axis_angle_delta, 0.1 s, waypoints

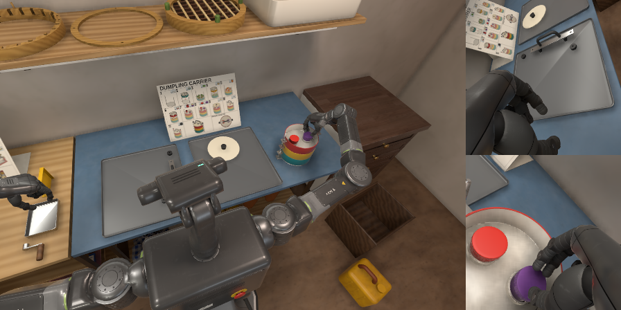R 447 -663 164, 1 0 -100, 98 20 1, 19, tips 15 29 124, 24 63 125, 6 63 126, -10 40 66, -21 39 60. L 368 444 272, 0 0 -100, -34 94 0, 18, tips 15 -23 124, 15 -70 125, 6 -44 74, -10 -40 66, -22 -40 59. Base. Camera -168 30 985, 57 -26 -78, -36 -93 5

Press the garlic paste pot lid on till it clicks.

right position: 0.0 0.0 0.0; rotation: -0.50 0.44 0.74 0.2; gripper: 1.8; thumb: 0.1 0.2 -0.1; index: 0.0 0.0 0.0; middle: 0.0 0.0 0.0; ring: 0.0 0.0 0.0; little: 0.0 0.0 -0.1
left position: 0.0 0.0 0.0; rotation: -0.94 -0.31 0.15 0.3; gripper: 1.9; thumb: 0.0 0.1 0.1; index: 0.0 0.0 0.0; middle: 0.0 0.1 -0.1; ring: 0.0 -0.1 0.0; little: 0.1 0.0 -0.1
base: 0.0 0.1 0.0
